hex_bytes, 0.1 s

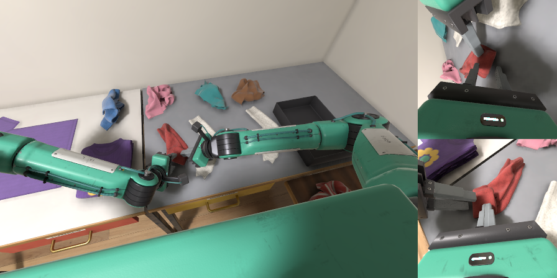R -90 582 354, -72 64 25, 32 -1 95, 0. L -133 582 318, 18 66 73, -16 75 -64, 39. Base. Head -12 54. Camera 1412, 0 81 59, 100 0 0

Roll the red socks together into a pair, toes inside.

7FD8047FF800800800FD58007EC820800800800AC8800800800800800
